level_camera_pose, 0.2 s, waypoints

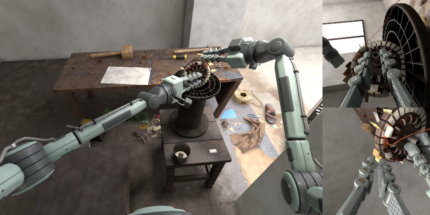R 170 330 594, -59 44 68, -51 44 -73, 8. L 140 413 564, 74 14 66, -1 98 -20, 15. Camera 1091, 0 71 70, 100 0 0
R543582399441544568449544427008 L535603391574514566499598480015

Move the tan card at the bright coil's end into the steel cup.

R541584400441545567449544426009 L535603391574514566499598480000
